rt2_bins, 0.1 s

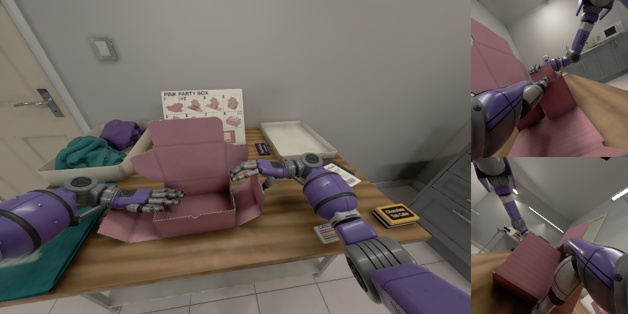R 545 -93 82, -1 75 -66, -1 66 75, 96, tips 16 -12 123, 21 106 124, 4 106 125, -12 107 121. L 513 191 12, -14 -49 -86, -10 87 -48, 27, tips 51 -105 74, 26 -140 101, 5 -153 102, -18 -141 101. Base. Camera 189 -12 463, 80 -11 -59, -13 -99 0

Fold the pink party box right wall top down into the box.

0 128 136 135 131 128 129 0 128 128 128 128 128 128 128 128 128 128 128 128 128 128 128 128 128 128 179 128 128 128 128 128 128 128 128 128 128 127 128 128 128 128
